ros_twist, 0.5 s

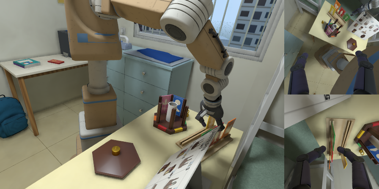R 397 -489 181, 32 12 -94, -26 96 4, 30, tips 0 -24 146, 0 23 147. L 263 99 521, 14 -47 -87, -55 -77 33, 126, tips 0 75 146, 0 -74 147. Base. Camera -93 -896 597, 35 82 -45, 93 -35 7

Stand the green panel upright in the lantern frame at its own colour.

right_twist: {linear: {x: 0.004, y: 0.005, z: -0.007}, angular: {x: 0.00, y: 0.00, z: 0.00}}
right_gripper: {position: 0.031}
right_thumb: {thumb_x: 0.000, thumb_y: -0.002, thumb_z: 0.001}
right_index: {index_x: 0.000, index_y: 0.003, index_z: 0.000}
left_twist: {linear: {x: 0.000, y: 0.000, z: 0.000}, angular: {x: 0.00, y: 0.00, z: 0.00}}
left_gripper: {position: 0.126}
left_thumb: {thumb_x: 0.000, thumb_y: 0.000, thumb_z: 0.000}
left_index: {index_x: 0.000, index_y: 0.000, index_z: 0.000}
cmd_vel: {linear: {x: 0.000, y: 0.000}, angular: {z: 0.000}}
